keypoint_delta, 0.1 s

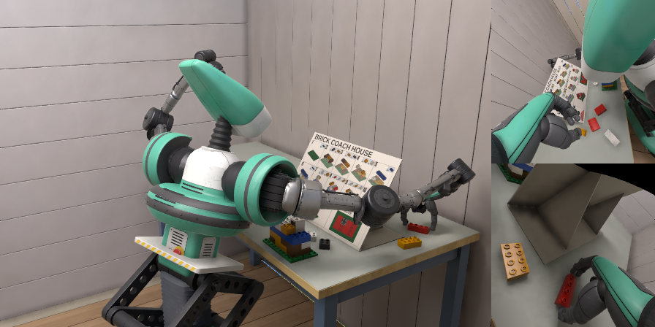R 555 641 1386, 1 100 1, -81 0 59, 71, tips 15 4 125, 23 89 126, 6 91 126, -10 40 66, -22 39 60. L -54 317 1579, 0 100 0, -89 0 45, 10, tips 15 -34 125, 23 -59 126, 6 -60 126, -10 -40 66, -22 -39 59. Base. Camera 1426, 0 30 96, 100 1 0

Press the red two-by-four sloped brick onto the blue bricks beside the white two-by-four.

R500506500485501512516501489t500512500i500489500m500488500r500500499l500499500 L500500500495500501503500497t500500500i500500500m500500500r500500500l500500499 B500500500
